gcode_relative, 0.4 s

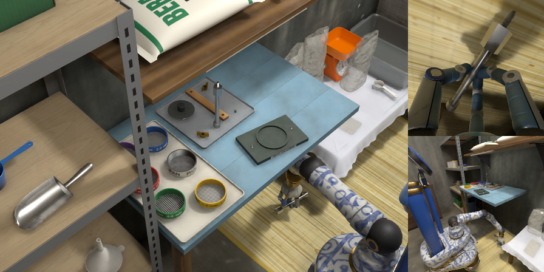R 541 -228 63, 0 1 -100, 96 -26 0, 7, tips 0 -17 145, 6 7 142, -5 7 141. Base. Camera -151 1088 2091, 45 -50 -74, -74 -67 0

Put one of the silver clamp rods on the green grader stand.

G91 G1 X-20.4 Y-10.2 Z7.6 A0.2 B-1.0 C1.8 S0.0
